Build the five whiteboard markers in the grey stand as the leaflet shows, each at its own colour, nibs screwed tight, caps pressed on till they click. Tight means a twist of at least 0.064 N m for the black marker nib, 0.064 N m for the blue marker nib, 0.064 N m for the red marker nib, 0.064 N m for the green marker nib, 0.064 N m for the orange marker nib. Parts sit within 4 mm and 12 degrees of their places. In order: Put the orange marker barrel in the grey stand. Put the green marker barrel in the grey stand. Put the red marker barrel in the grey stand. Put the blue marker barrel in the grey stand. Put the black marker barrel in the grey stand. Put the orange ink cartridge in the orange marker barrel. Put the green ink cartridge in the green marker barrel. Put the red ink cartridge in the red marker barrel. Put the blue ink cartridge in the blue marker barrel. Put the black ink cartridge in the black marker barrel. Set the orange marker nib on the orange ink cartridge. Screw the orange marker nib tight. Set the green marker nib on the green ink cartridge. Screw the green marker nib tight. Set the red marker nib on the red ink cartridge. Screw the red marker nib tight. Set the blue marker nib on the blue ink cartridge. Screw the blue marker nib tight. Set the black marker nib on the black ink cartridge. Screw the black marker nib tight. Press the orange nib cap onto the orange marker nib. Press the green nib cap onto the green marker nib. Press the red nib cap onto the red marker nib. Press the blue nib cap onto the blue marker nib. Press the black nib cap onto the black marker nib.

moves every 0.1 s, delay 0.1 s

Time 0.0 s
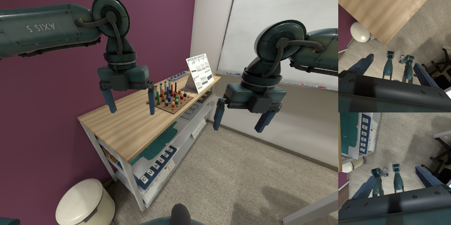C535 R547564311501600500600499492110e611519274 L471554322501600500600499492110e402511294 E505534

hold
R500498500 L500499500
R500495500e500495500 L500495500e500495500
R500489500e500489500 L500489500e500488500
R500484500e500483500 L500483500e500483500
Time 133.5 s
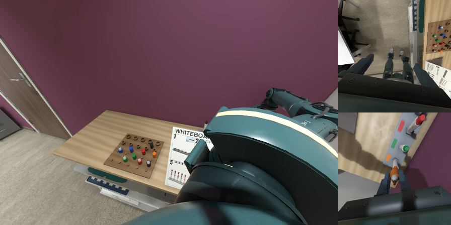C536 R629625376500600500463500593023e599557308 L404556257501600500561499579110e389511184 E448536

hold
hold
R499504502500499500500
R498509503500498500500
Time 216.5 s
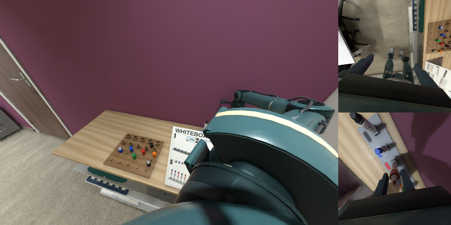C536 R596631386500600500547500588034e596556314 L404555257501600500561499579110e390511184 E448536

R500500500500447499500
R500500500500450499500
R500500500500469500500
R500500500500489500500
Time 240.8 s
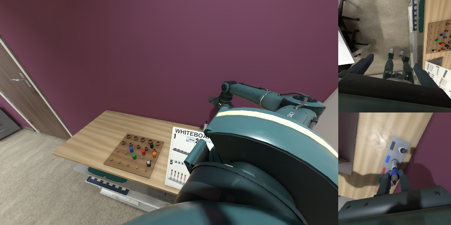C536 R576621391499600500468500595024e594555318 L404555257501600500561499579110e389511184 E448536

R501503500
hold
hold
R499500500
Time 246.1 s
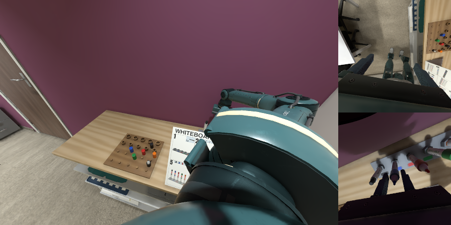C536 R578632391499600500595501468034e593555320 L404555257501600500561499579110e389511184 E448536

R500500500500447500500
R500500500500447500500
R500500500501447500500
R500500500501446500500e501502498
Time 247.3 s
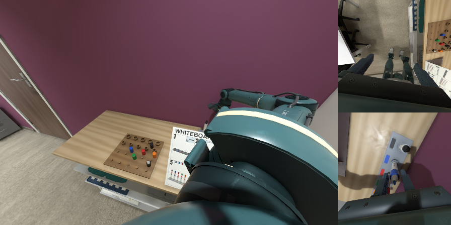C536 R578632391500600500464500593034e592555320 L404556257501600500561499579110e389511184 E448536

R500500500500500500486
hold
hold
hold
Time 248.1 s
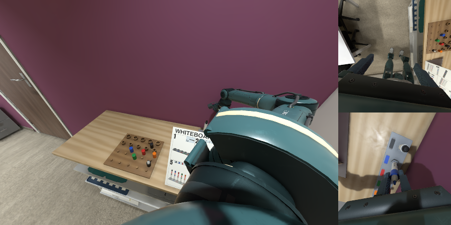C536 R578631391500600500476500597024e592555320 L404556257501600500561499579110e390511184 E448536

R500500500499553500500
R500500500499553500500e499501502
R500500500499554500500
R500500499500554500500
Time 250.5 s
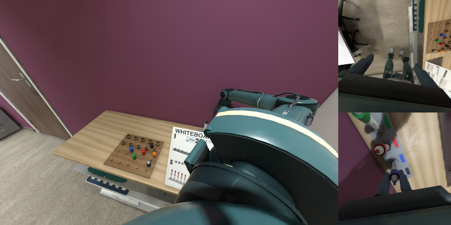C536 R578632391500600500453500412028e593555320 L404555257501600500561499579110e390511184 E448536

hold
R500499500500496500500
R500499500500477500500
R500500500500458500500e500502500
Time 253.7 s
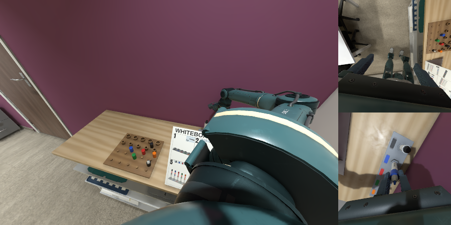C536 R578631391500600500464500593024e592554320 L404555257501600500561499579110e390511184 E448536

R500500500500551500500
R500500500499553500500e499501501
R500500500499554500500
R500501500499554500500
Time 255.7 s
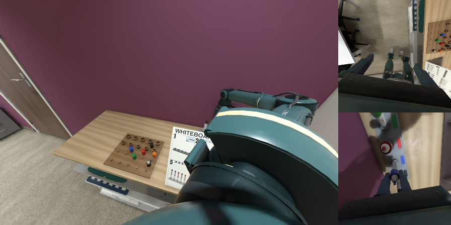C536 R579632391500600500470500405024e592555320 L405555257501600500561499579110e390511184 E448536

hold
hold
R500501500500500500510
hold
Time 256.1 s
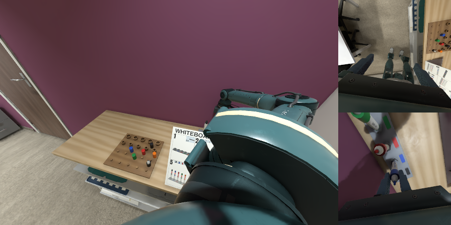C536 R578632391500600500453500412024e592555320 L404555257501600500561499579110e390511184 E448536

hold
hold
R500499501500488501500
R500500501500466500500e500503499
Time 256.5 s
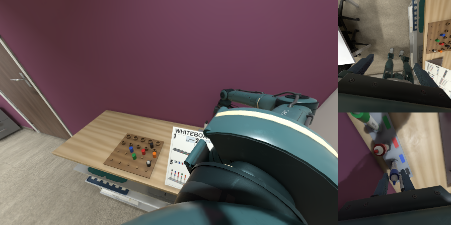C536 R578632391500600500455500411034e592555320 L404555257501600500561499579110e390511184 E448536

R500500500500451500500
R500500499500447500500
R500500500501447500500
R500500500501447500500e501501498
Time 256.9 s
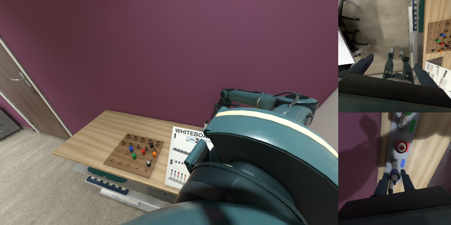C536 R578632391500600500523500403034e592555320 L404555257501600500561499579110e390511184 E448536

R500500500500447500500
R500500500500446499500
R500500500500446499500
R500500500500447500500e500502498
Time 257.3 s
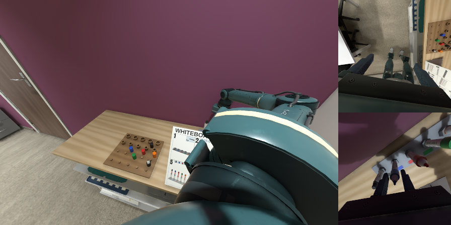C536 R578632391500600500586500449034e592554320 L404555257501600500561499579110e390511184 E448536

R500500500500447500500
R500500500501447500500
R500500500500446500500
R500500500500446500500e500502499
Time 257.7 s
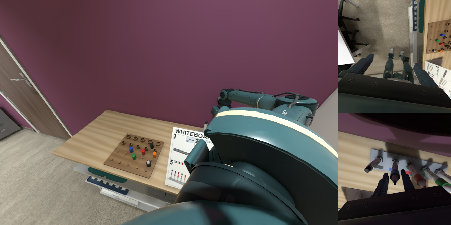C536 R578632391500600500599500517034e592555320 L405555257501600500561499579110e389511184 E448536

R500500500501447500500
R500500500501447500500
R500500500500446499500
R500500500500446499500e500501499
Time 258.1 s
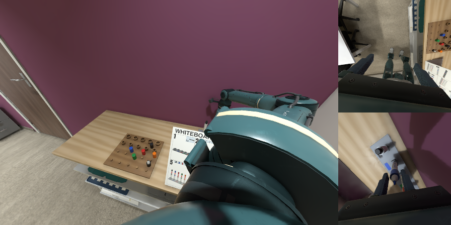C536 R578632391500600500548500588034e593555320 L404555257501600500561499579110e389511184 E448536

R500500500500447500500
R500500500500447500500
R500499500501459500500
R500500500501480500500
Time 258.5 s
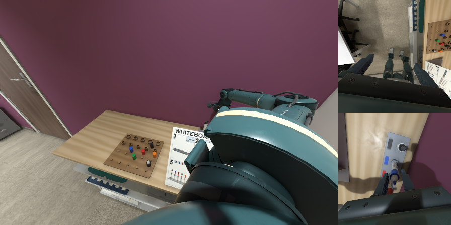C536 R578632391500600500472500596034e592555320 L404555257501600500561499579110e390511184 E448536

R501500500500495500500
hold
R500500500500500500486
hold
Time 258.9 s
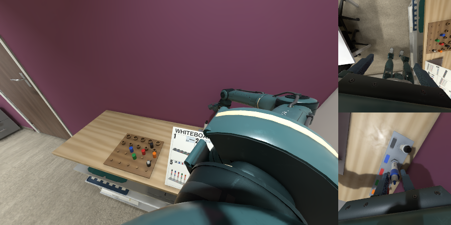C536 R579632391500600500463500593034e592555320 L404555257501600500561499579110e390511184 E448536

R500500500
hold
hold
hold
R500500500500512500500
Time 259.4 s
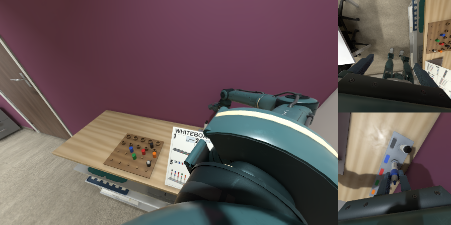C536 R579632391500600500463500593024e593555320 L404555257501600500561499579110e390511184 E448536

R500500500500533500500e500503501
R500500500499548500500
R500500500499553500500
R500500500500554500500e500501500
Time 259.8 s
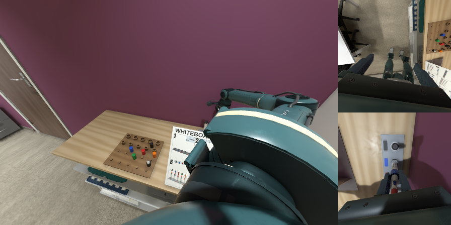C536 R579631391500600500504500600024e593555320 L404555257501600500561499579110e390511184 E448536

R500500500500554500500
R500500500499553501500
R500500500499553501500
R499501500500553500500e500502500
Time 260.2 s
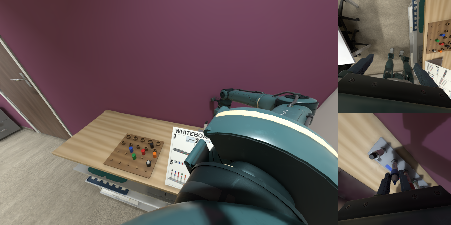C536 R579632391500600500581500559024e592555320 L404555257501600500561499579110e390511184 E448536

R499501500500553500500
R500501500500554501500
R500501500500554501500e501501498
R499501500499553501500
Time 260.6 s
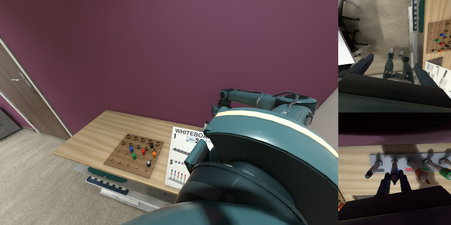C536 R579632391501600500600499492024e592555320 L404555257501600500561499579110e390511184 E448536

R499501500499553501500
R500501500500554501500e500501500
R500501500500554501500
R500501500500553500500
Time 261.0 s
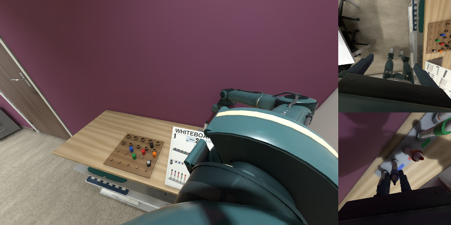C536 R579632391500600500564500423024e592555320 L405555257501600500561499579110e390511184 E448536

R500501500500553500500e501502498
R500501500500554500500
R500501500500554501500
R500501500500541500500
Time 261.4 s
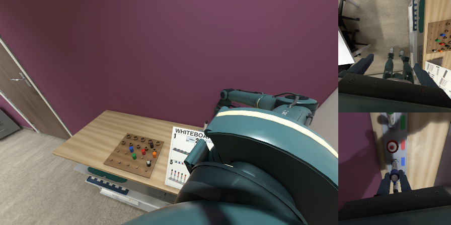C536 R579632391500600500489500401024e593555320 L404555257501600500561499579110e390511184 E448536

R500501500500520500500
hold
hold
R500501500499500500510
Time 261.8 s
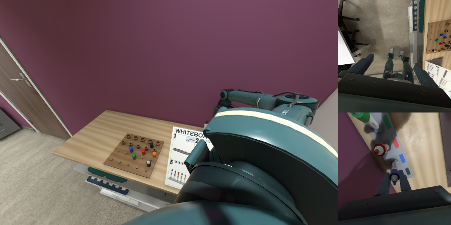C536 R579632391500600500453501412024e593555320 L404555257501600500561499579110e390511184 E448536

hold
hold
hold
R500499500501496500500
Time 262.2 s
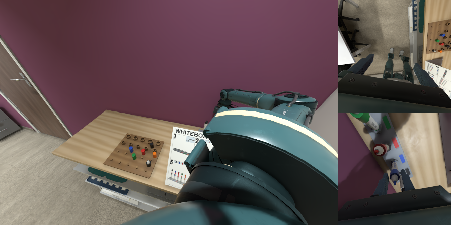C536 R579632391500600499453500412034e592555321 L404555257501600500561499579110e390511184 E448536

R500500500501477500500e501503499
R500500500500457500500
R500500500500448500500
R500500500500447500500e500501499
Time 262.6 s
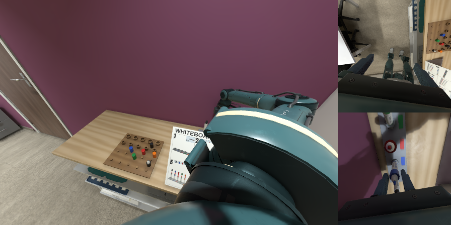C536 R578632391500600500484500401034e592555320 L404555257501600500561499579110e390511184 E448536

R500500500500446500500
R500500500500446500500
R500500500500446500500
R500500500501447500500e501502498
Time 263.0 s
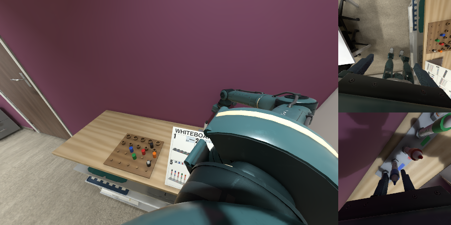C536 R578632391500600500568500426034e592555320 L404555257501600500561499579110e390511184 E448536

R500500500501447500500
R500500500500446500500
R500500501500446500500
R500500500501446500500e500502501
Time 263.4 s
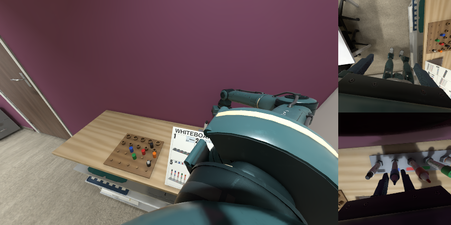C536 R578632391500600500600500498034e592555320 L404555257501600500561499579110e390511184 E448536

R500500500501446500500
R500500500500447499500
R500500500500447499500e500501499
R500500500501446500500
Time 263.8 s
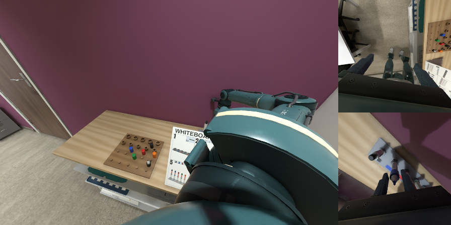C536 R578632391500600500571500570034e592555321 L404555257501600500561499579110e389511184 E448536

R500500500501446500500
R500500500500450500500
R500500500500469500500
R500500500500489500500
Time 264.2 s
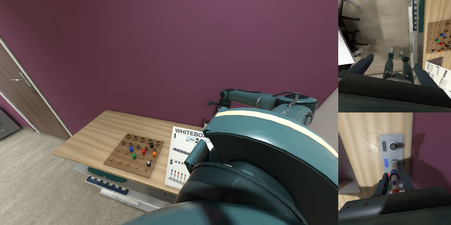C536 R578632391500600500504500600034e592555321 L404555257501600500561499579110e390511184 E448536

hold
R500500500500500500497
hold
hold
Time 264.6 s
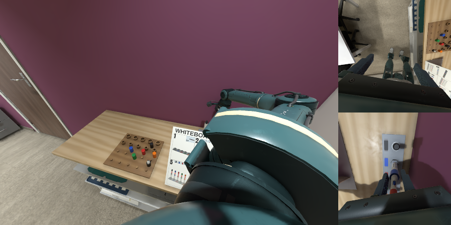C536 R578632391500600500500500600031e592554321 L404555257501600500561499579110e390511184 E448536

R500500500500500500497
hold
R500500500500500500497
hold
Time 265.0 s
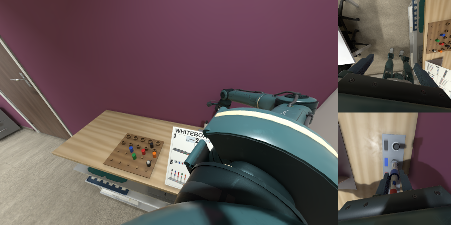C536 R578632391500600500500500600025e592554321 L404555257501600500561499579110e390511184 E448536

R500500500500500500497
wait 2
R500500500500504500500
R500500500500523500500e500503500
R500500500500542500500
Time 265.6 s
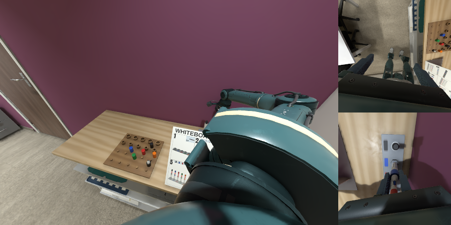C536 R579632391500600500506500600024e592554321 L404555257501600500561499579110e390511184 E448536

R500500500500551500500
R500500500499553500500e500501499
R500500500499554500500
R500500500500554500500
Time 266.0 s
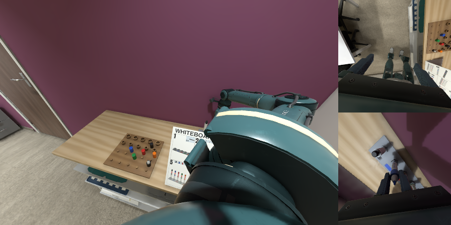C536 R579632391500600500573500568024e592555320 L404555257501600500561499579110e390511184 E448536

R500500500500553500500
R500500500499553501500e500502499
R500500500499554501500
R499500500500554500500
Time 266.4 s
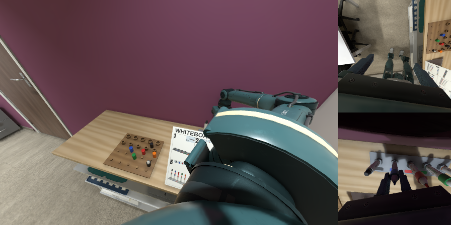C536 R579632391500600500600500494024e592555320 L404555257501600500561499579110e390511184 E448536

R499500500500553500500
R500500500500553501500e500502500
R500500500500554501500
R499500500500554501500
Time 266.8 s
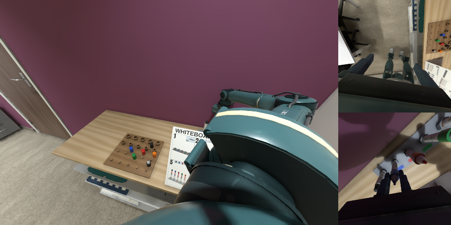C536 R579633391500600500565500424024e592555320 L405555257501600500561499579110e390511184 E448536

R499500500500553500500e500502500
R500500500500553500500
R500500500500554501500
R500501500500550501500
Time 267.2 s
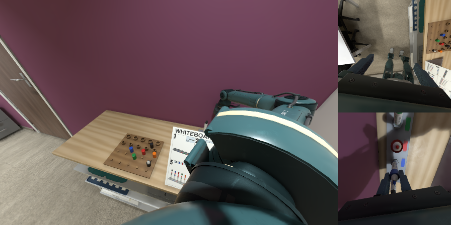C536 R579633391501600500491500400024e592555320 L404555257501600500561499579110e390511184 E448536

R500501500500532500500
R500500500500513500500
R500500500
R501500500500501500500
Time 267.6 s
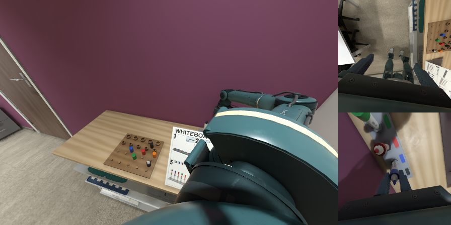C536 R578633391500600500454500411024e592555321 L404555257501600500561499579110e390511184 E448536

hold
R500500500
hold
hold
R500500500500500500515
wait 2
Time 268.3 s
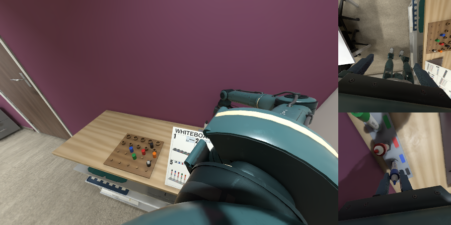C536 R578633391500600500453500412032e592555321 L404555257501600500561499579110e390511184 E448536

hold
R500496500e501503498
R500487500e503503495
R498472500500499500500
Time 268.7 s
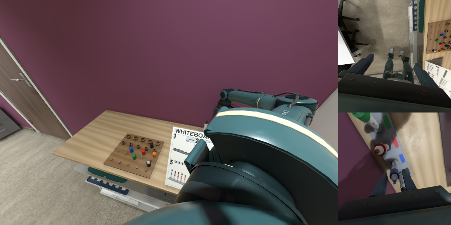C536 R578631391500600500453500412039e592555320 L404555257501600500561499579110e390511184 E448536

R495456499500498500500
R484451497500492500500
R466458494499483500500
R450475492499476500500
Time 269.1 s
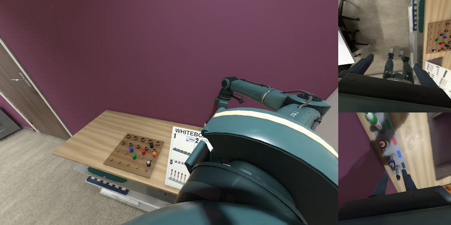C536 R575615390500600501458500409039e594553318 L404555257501600500561499579110e390511184 E448536

R441495492500472500500e491500513
R438509491500470500500
R437514491500470500500
R438517490500470500500
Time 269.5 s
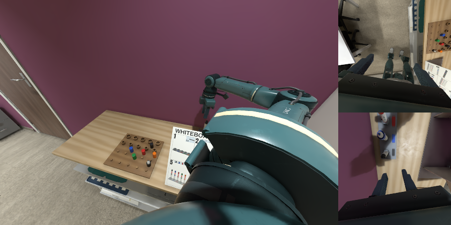C536 R548612386500600500502500400039e591552323 L404555257501600500561499579110e390511184 E448536

R438517490500470501500
R439517490500470500500
R439517490500470500500
R439517488500470501500
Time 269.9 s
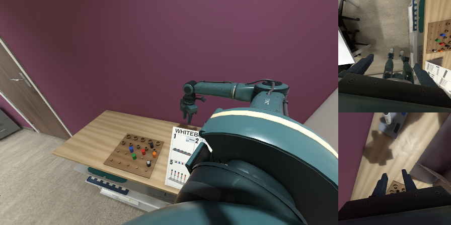C536 R521619382501600500546500411039e581549334 L404555257501600500561499579110e390511184 E448536

R440517484500469501500
R442517480500468500500
R444518475500467500500
R448519469500467501500e460500517
